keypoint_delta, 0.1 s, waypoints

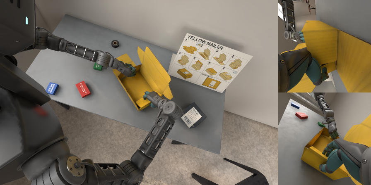R 178 851 249, -3 100 7, -55 -8 83, 37, tips 15 26 124, 24 77 126, 6 79 125, -10 41 63. L 94 865 479, 76 43 49, -54 0 84, 0, tips 17 -35 107, 20 -49 106, 6 -47 65, -10 -43 56. Base. Camera 913, 13 93 34, 99 -14 0

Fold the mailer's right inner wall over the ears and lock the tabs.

R502512488487499516503499492t500500500i500493499m499494500r500500500 L493520493504485507509485500t504477484i503517487m500501499r500500500 B500500500
